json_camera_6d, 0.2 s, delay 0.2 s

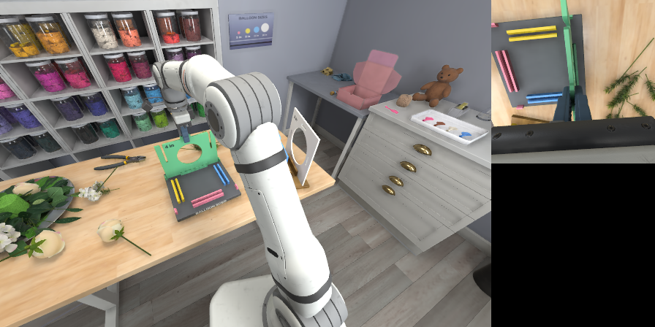R -222 -94 685, 0 72 69, -47 -61 64, 5. Camera 581, 0 -73 -68
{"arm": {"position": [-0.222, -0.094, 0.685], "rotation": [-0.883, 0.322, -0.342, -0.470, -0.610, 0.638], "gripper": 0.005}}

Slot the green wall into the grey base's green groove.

{"arm": {"position": [-0.223, -0.095, 0.686], "rotation": [-0.883, 0.324, -0.339, -0.469, -0.601, 0.647], "gripper": 0.026}}
